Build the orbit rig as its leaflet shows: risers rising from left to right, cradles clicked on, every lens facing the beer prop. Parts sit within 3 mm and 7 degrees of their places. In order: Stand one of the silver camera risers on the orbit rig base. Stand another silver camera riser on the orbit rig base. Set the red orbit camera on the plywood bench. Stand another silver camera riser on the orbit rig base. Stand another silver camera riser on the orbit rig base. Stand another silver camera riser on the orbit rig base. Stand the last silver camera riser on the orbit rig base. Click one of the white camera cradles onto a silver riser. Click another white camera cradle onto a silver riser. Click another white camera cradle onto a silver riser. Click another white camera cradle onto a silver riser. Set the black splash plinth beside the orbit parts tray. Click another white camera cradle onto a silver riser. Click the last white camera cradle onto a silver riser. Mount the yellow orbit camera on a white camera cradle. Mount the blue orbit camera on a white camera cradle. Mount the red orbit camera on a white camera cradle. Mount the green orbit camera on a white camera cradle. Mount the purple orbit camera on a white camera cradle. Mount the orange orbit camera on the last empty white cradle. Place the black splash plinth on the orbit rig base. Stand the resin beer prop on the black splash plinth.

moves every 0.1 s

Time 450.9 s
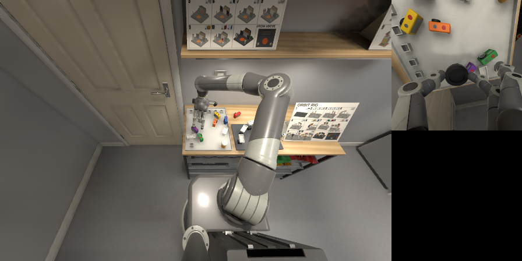C556 R515691408498600494476493403049t500462676i530595676m500535678r470600675e578582346

R511521530
R507524520501499500500
R504522511
R502517504
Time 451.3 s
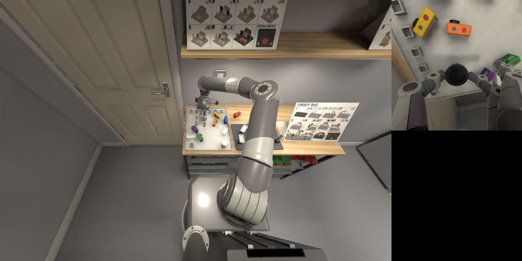C556 R519701418498600493477493403049t500462676i530595676m500535678r470600675e575592351

R499508500
R499502500
hold
hold
hold
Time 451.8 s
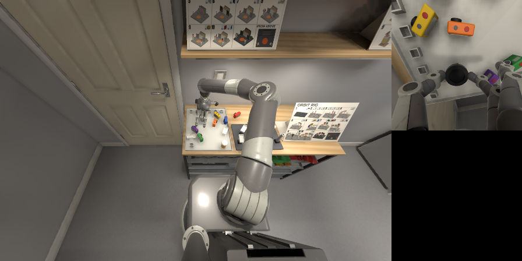C556 R519703418499600494477494403049t500462676i530595676m500535678r470600675e575594351

R499499499
hold
hold
R500503500
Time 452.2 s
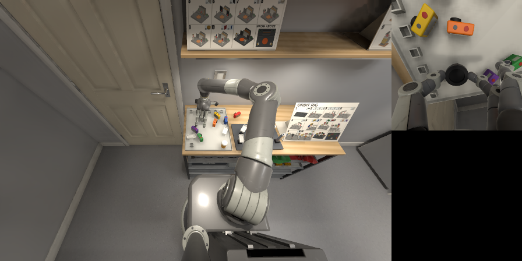C556 R519703418499600494477494403049t500462676i530595676m500535678r470600675e575593351

R500506500
R500506500
R500505500
R501504500
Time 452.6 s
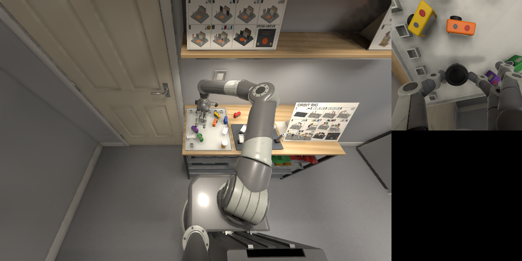C556 R519706418499600494477494403049t500462676i530595676m500535678r470600675e575595352

R501503500t500504499i500501499m500493498
Rt500501500i500501500m500497500
Rt500499500i500500501m500501500
Rt500498500i500499500m500502500
Rt500496500i500499500m500503500
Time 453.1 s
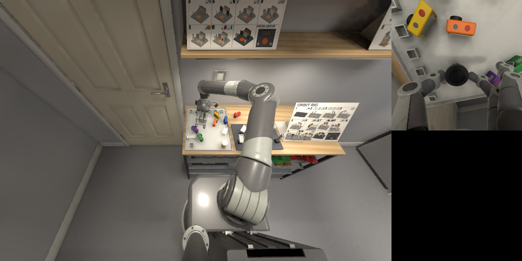C556 R519706418498600494477494403052t500461676i530596677m500537678r470600675e575595352

Rt500495500m500504500
Rt500492500i500515492m500508500r500512493
Rt500494500i500519489m500506500r500514491
Ri500523485r500513491
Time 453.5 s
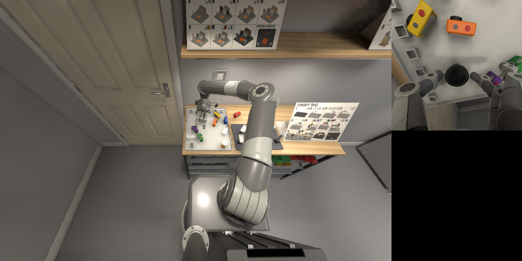C556 R519706418499600494477494403065t500455676i530605671m500543678r470609669e575595352

Ri500516489r500506495
Ri500512491r500515488
Ri500507494
Rr500513489
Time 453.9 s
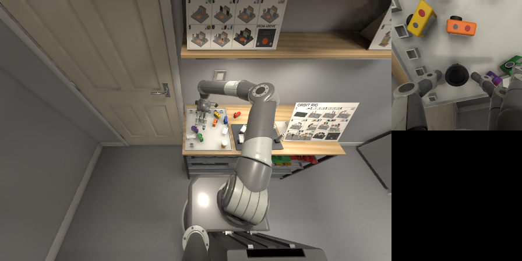C556 R519706418499600494477494403067t500454676i530622659m500544678r470619662e575595352

R499500500i500502498r500505496
Rr500502498
hold
R501499500
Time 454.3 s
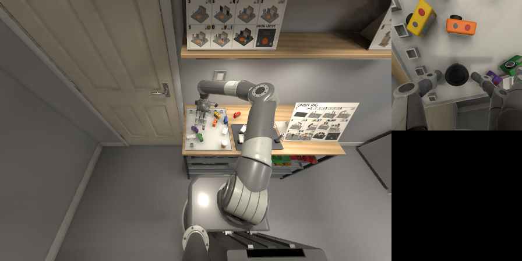C556 R519706418499600494477494403067t500454676i530624657m500544678r470625657e575595352

R504495498500501500500
R510488495
R520484488500502500500e521486488
R533484480500503500500
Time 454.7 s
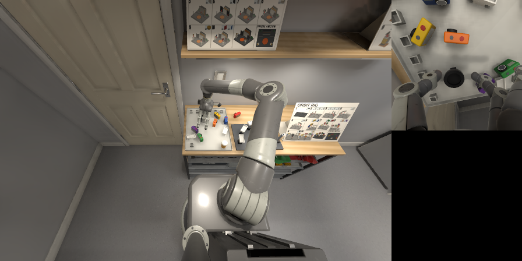C556 R526701414499600495475495403067t500454676i530624657m500544678r470625657e580591349

R544488475499505500500
R548491472499507500500
R548494471499507500500e536483470
R549497471499507500500
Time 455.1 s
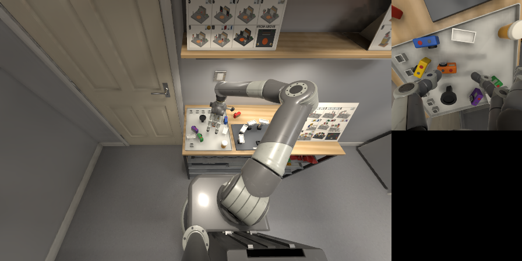C556 R546697402498600495465495406067t500454676i530624657m500544678r470625657e595582336

R546501474499506500500
R538505479499504500500
R526509485499503500500
R516511491e511506493
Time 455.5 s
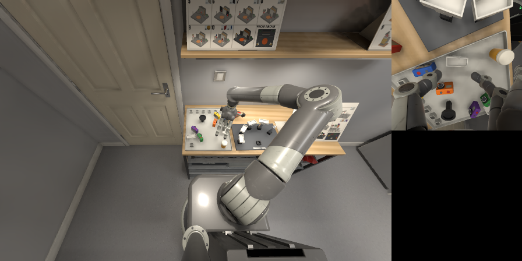C556 R561700394498600495459494409067t500454676i530624657m500544678r470625657e605578326

R508509496
R502504498
R500501499
hold
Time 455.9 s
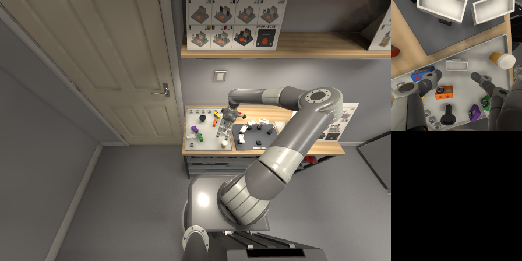C556 R563702393498600494459494409067t500454676i530624657m500544678r470625657e607580326

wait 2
Rt500498501i500499502m500502501r500498502
Rt500488504i500491508m500514503r500490508
Rt500470504i500478515m500527503r500479515
Rt500459500i500472518m500540499r500473517
